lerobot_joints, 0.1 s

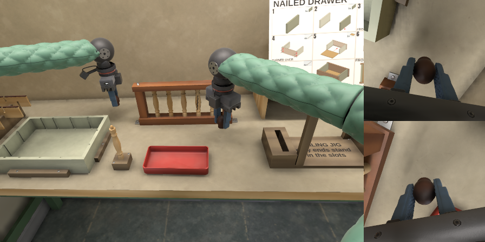R joints 92 46 -91 99 92 -90 -87, 808 -212 874, 0 0 -100, -64 -77 0, 31. L joints 102 37 -106 85 100 -83 155, 886 225 876, 0 0 -100, 95 32 0, 31. Torso joints 511. Camera 155 -271 1360, 77 24 -59, 24 -97 -7
{"right_j1.pos": 92.0, "right_j2.pos": 45.6, "right_j3.pos": -90.6, "right_j4.pos": 98.7, "right_j5.pos": 91.7, "right_j6.pos": -89.8, "right_j7.pos": -86.9, "right_grip.pos": 28, "left_j1.pos": 102.1, "left_j2.pos": 37.4, "left_j3.pos": -105.8, "left_j4.pos": 85.5, "left_j5.pos": 99.8, "left_j6.pos": -83.1, "left_j7.pos": 155.0, "left_grip.pos": 28, "t1.pos": 511.0}

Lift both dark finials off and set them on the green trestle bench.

{"right_j1.pos": 90.1, "right_j2.pos": 45.5, "right_j3.pos": -91.7, "right_j4.pos": 98.8, "right_j5.pos": 90.1, "right_j6.pos": -87.7, "right_j7.pos": -77.3, "right_grip.pos": 18, "left_j1.pos": 100.2, "left_j2.pos": 37.6, "left_j3.pos": -106.8, "left_j4.pos": 85.7, "left_j5.pos": 98.4, "left_j6.pos": -80.6, "left_j7.pos": 155.7, "left_grip.pos": 18, "t1.pos": 511.2}
